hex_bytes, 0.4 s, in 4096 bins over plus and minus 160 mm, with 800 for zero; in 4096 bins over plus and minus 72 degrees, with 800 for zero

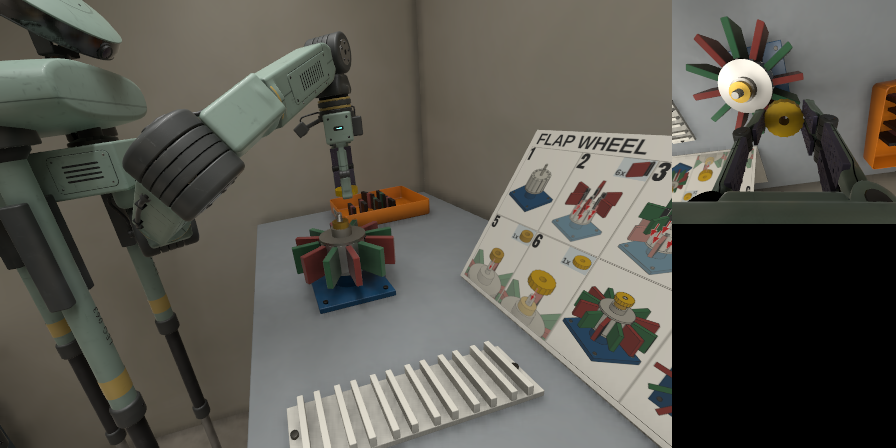R 0 153 649, 1 100 1, -3 -1 100, 45. Base. Camera 349, -5 34 94, 99 14 0

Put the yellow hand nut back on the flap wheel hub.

90E5757F78077FF5C7B3B800800800
